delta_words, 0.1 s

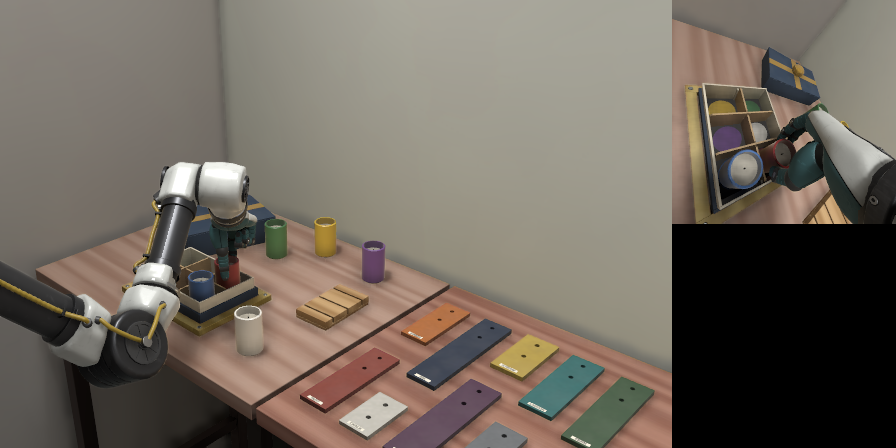R -198 683 1303, -1 100 0, -4 0 100, 38, tips 15 19 124, 24 72 126, 6 73 125, -10 42 56, -22 42 51. Base. Camera 758, 0 42 91, 100 0 0

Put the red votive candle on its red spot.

R down 7 away 1 tipaway 0 close 15t501515497i499492499m500493498r500500500l500500500 B500500500
